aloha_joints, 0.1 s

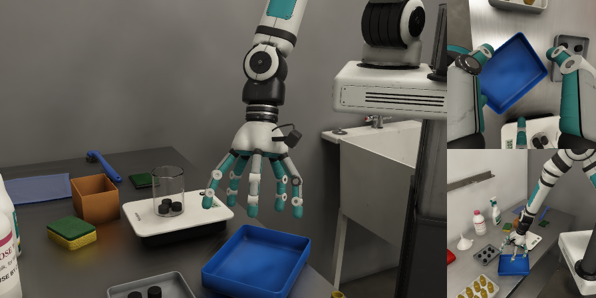R joints -60 32 124 63 14 5, 260 454 1036, -4 35 -93, 99 -8 -8, 150, tips 0 -78 149, 69 -22 149, 51 70 148, -49 68 147, -70 -23 147. Torso joints 881. Camera 68 1133 1364, 33 -89 -30, -94 -35 0
[-1.043, 0.561, 2.167, 1.095, 0.247, 0.088, 0.95, 0.000, -0.078, 0.149, 0.069, -0.022, 0.149, 0.051, 0.070, 0.148, -0.049, 0.068, 0.147, -0.070, -0.023, 0.147, 0.881]

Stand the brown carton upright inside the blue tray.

[-0.952, 0.508, 2.158, 0.989, 0.294, 0.188, 1.00, 0.000, -0.086, 0.148, 0.064, -0.021, 0.148, 0.053, 0.073, 0.147, -0.050, 0.070, 0.147, -0.070, -0.023, 0.147, 0.881]
